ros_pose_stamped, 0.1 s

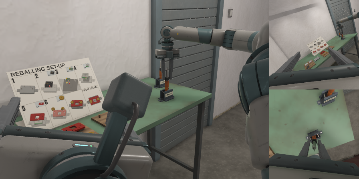R 616 -537 933, -1 0 -100, -72 -69 1, 33. L 338 445 1171, 78 -62 -7, -61 -73 -30, 128. Base. Camera 86 655 1316, 50 -80 -33, -85 -53 -2
right_pose: {position: {x: 0.6157, y: -0.5373, z: 0.9332}, orientation: {x: 0.920, y: -0.392, z: -0.002, w: 0.002}}
right_gripper: {position: 0.0328}
left_pose: {position: {x: 0.3383, y: 0.4453, z: 1.1714}, orientation: {x: 0.645, y: -0.346, z: 0.670, w: 0.123}}
left_gripper: {position: 0.1280}
base: {forward: 0.0000, left: 0.0000, turn_left: 0.000}

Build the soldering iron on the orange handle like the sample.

right_pose: {position: {x: 0.6156, y: -0.5372, z: 0.9335}, orientation: {x: 0.996, y: -0.093, z: -0.002, w: 0.003}}
left_pose: {position: {x: 0.3383, y: 0.4454, z: 1.1713}, orientation: {x: 0.645, y: -0.346, z: 0.670, w: 0.123}}
base: {forward: 0.0000, left: -0.0001, turn_left: 0.000}
